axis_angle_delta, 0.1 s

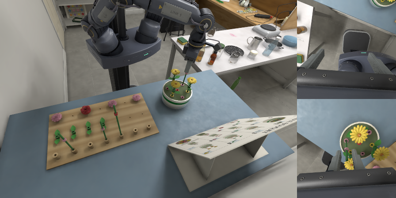R 526 61 195, 0 0 -100, 50 -87 0, 26. L 297 193 350, 0 0 -100, 0 -100 0, 110. Camera 863 -456 632, -49 41 -76, 59 81 6

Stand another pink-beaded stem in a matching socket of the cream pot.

right position: 0.0 0.0 0.8; rotation: 0.07 -0.99 0.09 0.1
left position: 0.0 0.0 0.0; rotation: 0.43 -0.90 -0.03 0.1
